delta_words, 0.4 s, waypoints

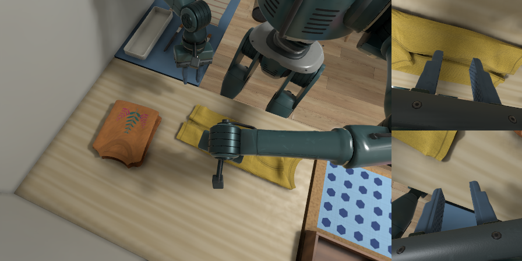R -7 557 418, -6 98 -18, -97 -10 -24, 34. L 80 567 168, 9 98 20, -93 1 38, 36. Base. Camera 684, 1 93 38, 100 -1 0

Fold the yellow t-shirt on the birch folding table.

R right 21 down 18 near 20 tipnear 5 cw 19 tipright 3 L left 57 down 13 away 30 tipaway 3 tipright 1 close 3 B500500500
